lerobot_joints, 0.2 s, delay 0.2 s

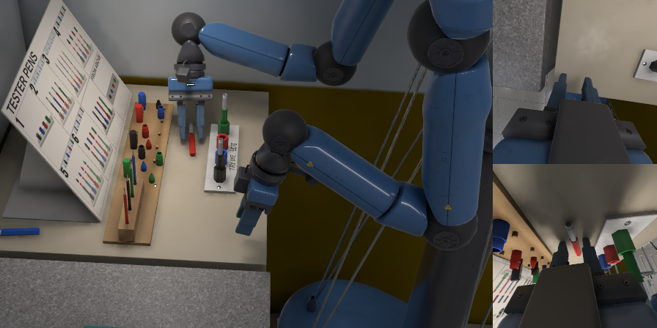R joints 6 9 95 33 -109 87, 476 -141 880, -7 52 -85, -99 -13 0, 28. L joints -13 -18 137 -4 -104 12, 350 165 927, 26 0 -97, 0 -100 0, 30. Torso joints 714. Base. Camera 362 1169 1943, -1 -75 -66, -100 -3 5
{"right_j1.pos": 5.9, "right_j2.pos": 9.4, "right_j3.pos": 94.9, "right_j4.pos": 33.0, "right_j5.pos": -109.0, "right_j6.pos": 86.5, "right_grip.pos": 29, "left_j1.pos": -13.3, "left_j2.pos": -18.0, "left_j3.pos": 136.9, "left_j4.pos": -3.5, "left_j5.pos": -104.5, "left_j6.pos": 12.0, "left_grip.pos": 31, "t1.pos": 714.2, "forward.pos": 0.0, "left.pos": 0.0, "turn_left.pos": 0.0}

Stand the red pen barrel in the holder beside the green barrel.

{"right_j1.pos": 5.9, "right_j2.pos": 9.4, "right_j3.pos": 94.8, "right_j4.pos": 33.0, "right_j5.pos": -108.9, "right_j6.pos": 86.4, "right_grip.pos": 0, "left_j1.pos": -13.3, "left_j2.pos": -18.0, "left_j3.pos": 136.9, "left_j4.pos": -3.5, "left_j5.pos": -104.5, "left_j6.pos": 12.0, "left_grip.pos": 31, "t1.pos": 714.2, "forward.pos": 0.1, "left.pos": 0.0, "turn_left.pos": 0.0}
